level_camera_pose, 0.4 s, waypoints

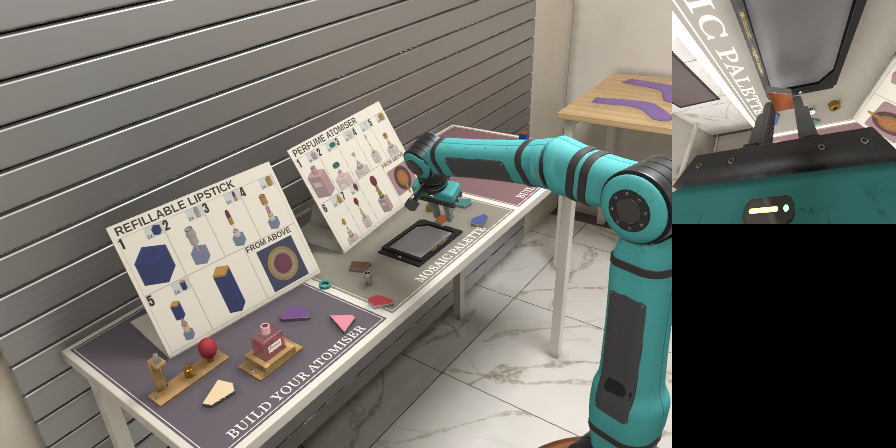R 203 752 1396, 22 90 37, -81 -5 59, 27. Camera 1701, -5 47 88, 100 10 0
R551688599522590537419495559027

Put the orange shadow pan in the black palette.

R552695601530589535424499565019
